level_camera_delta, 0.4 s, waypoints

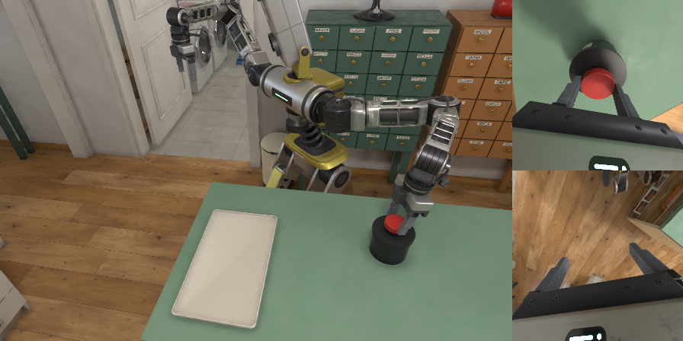R -292 509 1283, 0 100 0, 55 0 -83, 110. L 354 693 639, -17 99 -1, 8 0 -100, 58. Base. Camera 816, -3 62 79, 100 4 0

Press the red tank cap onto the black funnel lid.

R500500500 L500512500500500500489 B500500500
